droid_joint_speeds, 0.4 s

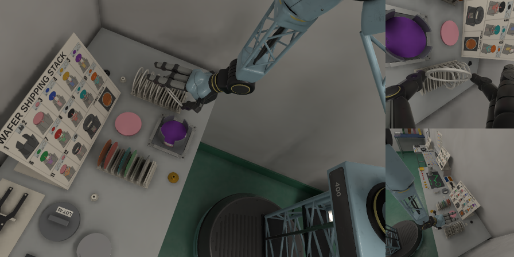R joints 39 50 -7 123 -41 -37 17, 595 -396 160, 63 -13 -77, 74 -22 64, 95, tips 0 -63 176, 30 116 164, 0 56 178, -30 114 165. Torso joints 747. Camera 640 159 1008, -13 -45 -88, -98 -9 19

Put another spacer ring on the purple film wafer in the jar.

[-0.63, 0.03, -0.53, 0.21, -0.02, -0.26, -1.40, 0.47, 0.000, 0.000, 0.000, 0.000, 0.000, 0.000, 0.000, 0.000, 0.000, 0.000, 0.000, 0.000, 0.000]
